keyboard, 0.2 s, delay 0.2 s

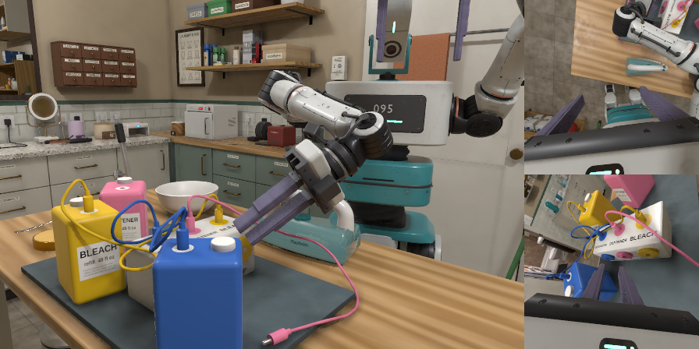R -21 222 602, -79 60 -16, 44 72 54, 32. L 304 -73 788, 0 100 0, -93 0 36, 128. Base. Camera 1224, 0 21 98, 100 -1 0

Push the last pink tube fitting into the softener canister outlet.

R> d11 f10 s14 k9 e7 l6
